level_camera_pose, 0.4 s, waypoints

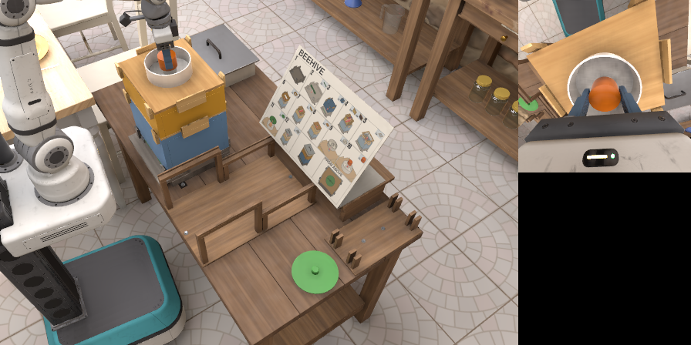R -272 890 1109, 1 100 0, -31 0 95, 53. Base. Camera 1288, 0 79 61, 100 0 0
R432722527501600500469500595053 B500500500

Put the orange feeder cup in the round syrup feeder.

R432728527500600499469501595042
